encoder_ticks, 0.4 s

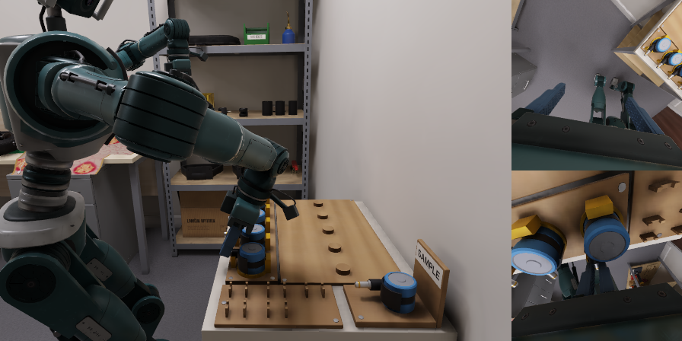R joints 79 72 -104 114 -80 79 -117, 294 -299 40, -38 18 -91, -43 -91 0, 10. L joints 116 59 -89 125 115 -101 69, 329 218 301, 0 0 -100, 0 -100 0, 110. Torso joints 397. Base. Camera 105 -908 387, 37 89 -28, 92 -39 -2
2948,2869,866,3341,1140,2951,716,10,3372,2718,1036,3473,3358,898,2833,110,397,0,0,2048

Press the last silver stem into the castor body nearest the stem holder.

2946,2891,868,3387,1102,2937,745,0,3373,2719,1036,3474,3359,898,2833,110,397,1,0,2048
